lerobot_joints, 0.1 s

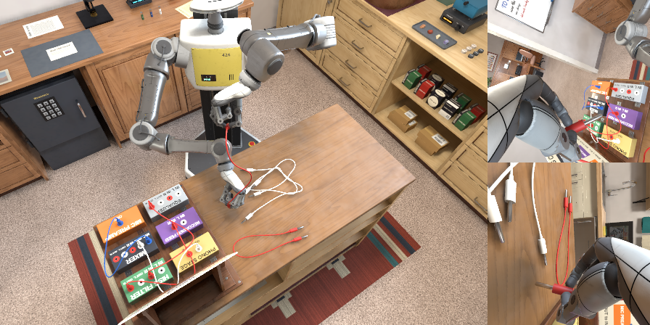R joints 65 26 -68 99 18 -74 15, 724 17 75, 57 -38 -73, 55 84 -1, 0, tips 18 39 122, 19 63 123, 7 47 78, -11 43 69. L joints 126 52 -84 78 132 -62 -46, 673 23 500, 45 -2 -89, 4 100 0, 0, tips 18 -38 123, 19 -62 124, 7 -48 69, -11 -46 61. Torso joints 677. Base. Camera 1325 20 1288, -55 5 -83, 6 100 2
{"right_j1.pos": 64.9, "right_j2.pos": 26.0, "right_j3.pos": -68.0, "right_j4.pos": 98.7, "right_j5.pos": 18.4, "right_j6.pos": -73.8, "right_j7.pos": 15.4, "right_grip.pos": 0, "right_thumb_x.pos": 17.8, "right_thumb_y.pos": 39.1, "right_thumb_z.pos": 121.9, "right_index_x.pos": 18.8, "right_index_y.pos": 62.9, "right_index_z.pos": 123.2, "right_middle_x.pos": 6.9, "right_middle_y.pos": 47.1, "right_middle_z.pos": 77.8, "right_ring_x.pos": -10.6, "right_ring_y.pos": 43.4, "right_ring_z.pos": 69.1, "left_j1.pos": 125.8, "left_j2.pos": 51.9, "left_j3.pos": -84.1, "left_j4.pos": 77.8, "left_j5.pos": 131.7, "left_j6.pos": -62.1, "left_j7.pos": -45.5, "left_grip.pos": 0, "left_thumb_x.pos": 17.6, "left_thumb_y.pos": -38.4, "left_thumb_z.pos": 122.6, "left_index_x.pos": 18.9, "left_index_y.pos": -61.8, "left_index_z.pos": 123.6, "left_middle_x.pos": 6.8, "left_middle_y.pos": -48.2, "left_middle_z.pos": 68.5, "left_ring_x.pos": -11.1, "left_ring_y.pos": -46.4, "left_ring_z.pos": 61.1, "t1.pos": 677.2, "forward.pos": 0.0, "left.pos": 0.0, "turn_left.pos": 0.0}

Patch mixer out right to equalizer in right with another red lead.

{"right_j1.pos": 66.7, "right_j2.pos": 33.0, "right_j3.pos": -65.5, "right_j4.pos": 105.5, "right_j5.pos": 23.9, "right_j6.pos": -72.0, "right_j7.pos": 11.0, "right_grip.pos": 0, "right_thumb_x.pos": 18.6, "right_thumb_y.pos": 48.5, "right_thumb_z.pos": 118.0, "right_index_x.pos": 20.5, "right_index_y.pos": 53.8, "right_index_z.pos": 118.6, "right_middle_x.pos": 6.9, "right_middle_y.pos": 47.1, "right_middle_z.pos": 75.4, "right_ring_x.pos": -10.6, "right_ring_y.pos": 43.4, "right_ring_z.pos": 66.1, "left_j1.pos": 121.9, "left_j2.pos": 58.2, "left_j3.pos": -84.7, "left_j4.pos": 91.0, "left_j5.pos": 127.5, "left_j6.pos": -51.0, "left_j7.pos": -50.2, "left_grip.pos": 0, "left_thumb_x.pos": 15.7, "left_thumb_y.pos": -44.5, "left_thumb_z.pos": 120.4, "left_index_x.pos": 20.4, "left_index_y.pos": -56.6, "left_index_z.pos": 120.7, "left_middle_x.pos": 6.8, "left_middle_y.pos": -48.6, "left_middle_z.pos": 67.7, "left_ring_x.pos": -11.1, "left_ring_y.pos": -45.8, "left_ring_z.pos": 60.6, "t1.pos": 675.8, "forward.pos": 0.1, "left.pos": -0.1, "turn_left.pos": 0.0}
